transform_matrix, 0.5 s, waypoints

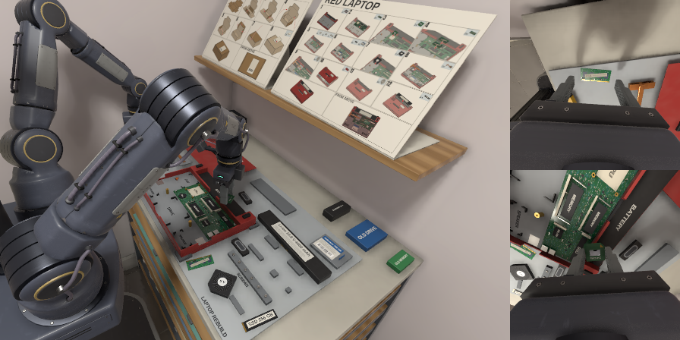R 491 -76 80, 1 0 -100, 79 61 0, 37. L 388 409 51, 0 0 -100, 98 -21 0, 77. Base. Camera 134 -632 620, 53 64 -55, 81 -58 10
right matrix: -0.614 0.789 0.005 0.491 0.789 0.614 -0.002 -0.076 -0.005 0.003 -1.000 0.080; gripper: 0.037
left matrix: 0.208 0.978 -0.001 0.388 0.978 -0.208 -0.002 0.409 -0.002 -0.001 -1.000 0.051; gripper: 0.077
base: 0.000 0.000 0.000

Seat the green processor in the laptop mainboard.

right matrix: -0.979 0.201 0.003 0.458 0.201 0.979 0.005 0.021 -0.002 0.006 -1.000 0.079; gripper: 0.035
left matrix: 0.208 0.978 -0.002 0.388 0.978 -0.208 -0.002 0.409 -0.002 -0.001 -1.000 0.052
